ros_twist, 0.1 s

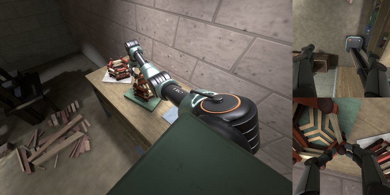R 645 -488 1029, 7 -12 -99, 88 47 0, 19, tips 0 -20 145, 12 16 146, -12 18 147. L 380 352 1342, 0 0 -100, 0 -100 0, 126, tips 0 75 145, 12 -74 147, -12 -74 147. Base. Head -45 50. Camera 108 -54 1583, 45 -45 -77, -71 -71 0

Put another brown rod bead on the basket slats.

right_twist: {linear: {x: 0.000, y: 0.000, z: 0.000}, angular: {x: 0.00, y: 0.00, z: 0.00}}
right_gripper: {position: 0.024}
right_thumb: {thumb_x: 0.000, thumb_y: 0.000, thumb_z: 0.000}
right_index: {index_x: 0.000, index_y: 0.000, index_z: 0.000}
right_middle: {middle_x: 0.000, middle_y: 0.000, middle_z: 0.000}
left_twist: {linear: {x: 0.000, y: 0.000, z: 0.000}, angular: {x: 0.00, y: 0.00, z: 0.00}}
left_gripper: {position: 0.126}
left_thumb: {thumb_x: 0.000, thumb_y: 0.000, thumb_z: 0.000}
left_index: {index_x: 0.000, index_y: 0.000, index_z: 0.000}
left_middle: {middle_x: 0.000, middle_y: 0.000, middle_z: 0.000}
cmd_vel: {linear: {x: 0.000, y: 0.000}, angular: {z: 0.00}}
head: {pan: 0.00, tilt: 0.00}
